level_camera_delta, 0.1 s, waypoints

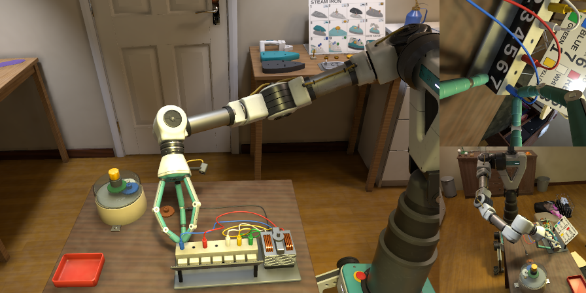R -118 649 580, 10 65 -75, -2 -75 -66, 35, tips 0 -47 199, 9 10 197, -6 10 196. Camera 719, -2 56 83, 100 4 0

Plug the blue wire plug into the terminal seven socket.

R501506500502500500484t500506500i507499503m490499504
